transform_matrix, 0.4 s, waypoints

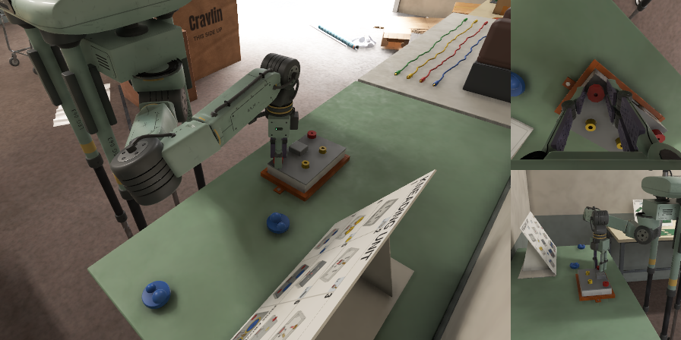R 518 135 68, 0 0 -100, -62 78 0, 35. Base. Camera 943 -399 622, -52 54 -66, 74 67 -3
matrix: -0.783 -0.622 0.003 0.518 -0.622 0.783 -0.003 0.135 0.000 -0.004 -1.000 0.068; gripper: 0.035
base: 0.000 0.000 0.000

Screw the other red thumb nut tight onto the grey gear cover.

matrix: -0.032 -0.999 0.001 0.518 -0.999 0.032 0.000 0.135 0.000 -0.001 -1.000 0.068
